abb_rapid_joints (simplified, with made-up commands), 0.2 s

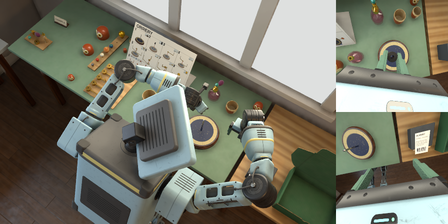R joints -2 133 31 106 127 -79 33, 448 -340 301, -1 0 -100, 0 -100 0, 110. L joints 136 3 -103 88 -92 66 66, 529 -93 239, 42 -18 -89, -38 -92 0, 24. Torso joints 435. Base. Camera -232 -356 1635, 40 25 -88, 55 -83 2
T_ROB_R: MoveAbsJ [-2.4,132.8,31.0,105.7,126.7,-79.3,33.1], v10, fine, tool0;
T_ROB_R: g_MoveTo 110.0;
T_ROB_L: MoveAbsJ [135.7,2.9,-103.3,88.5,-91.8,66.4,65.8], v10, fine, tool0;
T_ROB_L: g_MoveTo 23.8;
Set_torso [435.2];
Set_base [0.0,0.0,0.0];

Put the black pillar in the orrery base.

T_ROB_R: MoveAbsJ [-2.5,132.9,31.1,105.6,126.8,-79.2,33.1], v60, fine, tool0;
T_ROB_L: MoveAbsJ [135.6,3.0,-103.3,88.5,-91.8,66.4,65.7], v60, fine, tool0;
T_ROB_L: g_MoveTo 0.2;
Set_base [-2.0,-8.2,-0.2];
